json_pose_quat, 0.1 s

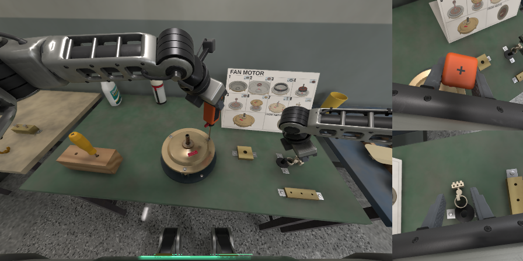R 375 -387 79, 1 -58 -81, -100 -1 -1, 44. L 452 -56 249, 45 -43 -78, -69 -72 0, 42. Base. Head 0 49. Camera 117 0 496, 66 0 -75, 0 -100 0
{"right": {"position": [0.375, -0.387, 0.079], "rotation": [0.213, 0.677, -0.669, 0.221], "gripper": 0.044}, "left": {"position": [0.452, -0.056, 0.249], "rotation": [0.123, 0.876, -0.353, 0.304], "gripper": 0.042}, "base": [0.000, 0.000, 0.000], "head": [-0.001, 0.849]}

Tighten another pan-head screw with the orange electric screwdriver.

{"right": {"position": [0.376, -0.387, 0.079], "rotation": [0.213, 0.677, -0.669, 0.220]}, "left": {"position": [0.451, -0.056, 0.238], "rotation": [0.126, 0.874, -0.358, 0.303], "gripper": 0.032}, "head": [-0.001, 0.846]}
